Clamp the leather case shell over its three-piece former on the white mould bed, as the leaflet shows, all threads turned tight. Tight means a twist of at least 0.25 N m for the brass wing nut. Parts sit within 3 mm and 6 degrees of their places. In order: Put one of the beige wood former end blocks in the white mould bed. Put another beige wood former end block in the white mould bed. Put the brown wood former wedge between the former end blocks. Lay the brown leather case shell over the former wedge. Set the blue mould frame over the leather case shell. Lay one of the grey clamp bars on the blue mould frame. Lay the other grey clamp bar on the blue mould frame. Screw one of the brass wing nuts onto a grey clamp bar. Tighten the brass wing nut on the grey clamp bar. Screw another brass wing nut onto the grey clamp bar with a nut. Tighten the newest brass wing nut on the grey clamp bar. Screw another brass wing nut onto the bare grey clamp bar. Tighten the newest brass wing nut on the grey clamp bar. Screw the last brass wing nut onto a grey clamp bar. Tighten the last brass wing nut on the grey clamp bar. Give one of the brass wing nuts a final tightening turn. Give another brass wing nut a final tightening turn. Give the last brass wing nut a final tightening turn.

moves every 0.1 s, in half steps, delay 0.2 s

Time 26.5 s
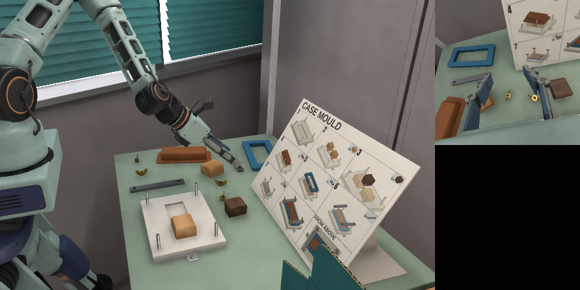C525 R507610480568569525535501406074e413492492

hold
R479504512499490503500 B500500500
R458510525498480505500
R443516537498472505500
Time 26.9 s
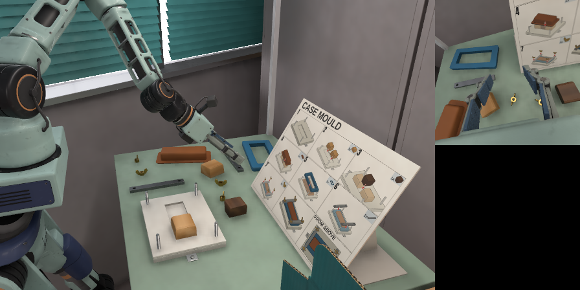C525 R508610482568569525535501406074e414492493

R438520540498468505500
R440524540496468506500
R450526538496472506500
R468530530497482503500
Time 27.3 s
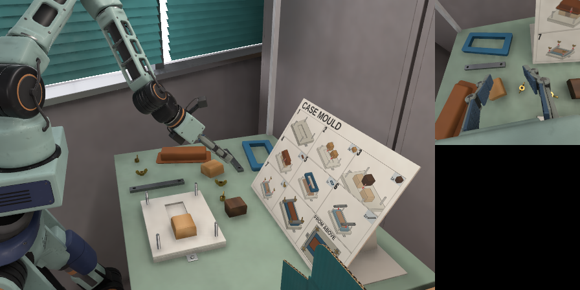C525 R496613489559572536552500414074e412492493

R484530520499492503500
R493520511
hold
hold
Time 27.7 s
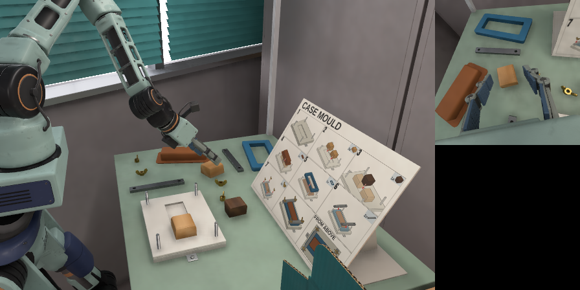C525 R489619496552574542563500423074e411495496

hold
R506516504500498500500
R510530511
R513536513
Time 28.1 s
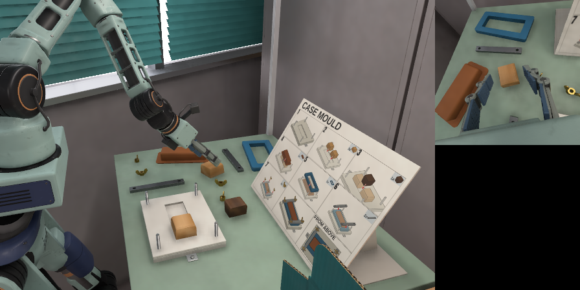C525 R489620496552574542564500423074e411496497

R510532511502500499500
R507528508
R506522506
R505512502
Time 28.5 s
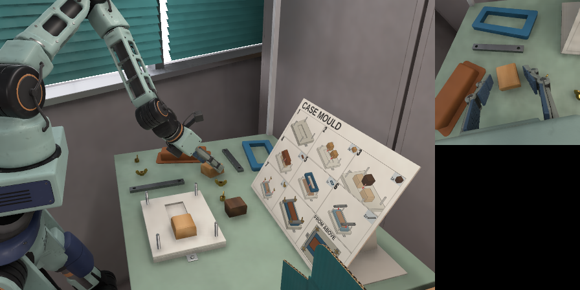C525 R491628499551574543564500423074e415505501

hold
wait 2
R500500500500500500460
R500500500500500500460
R500500500500500500460
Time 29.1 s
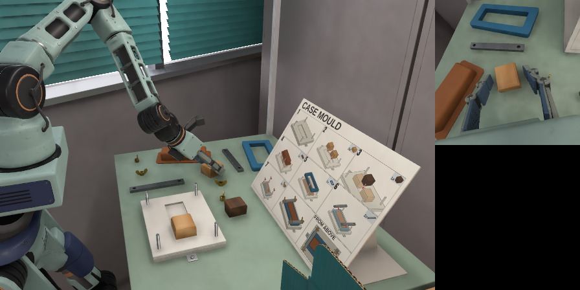C525 R492630499551574543564500423074e415507502

R500500500500500500460
R500500500500500500460
R500500500500500500490
R500500500500500500490
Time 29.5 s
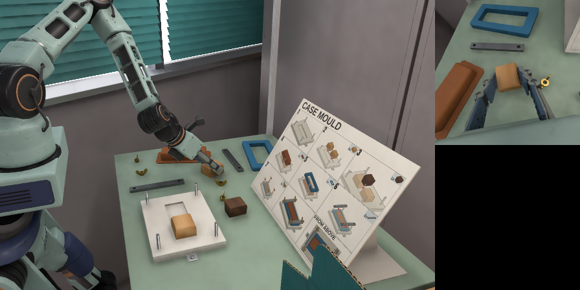C525 R492630499551574543564500423049e415507502

R500500500500500500490
R500484500
R500456500
R499442498500508500500
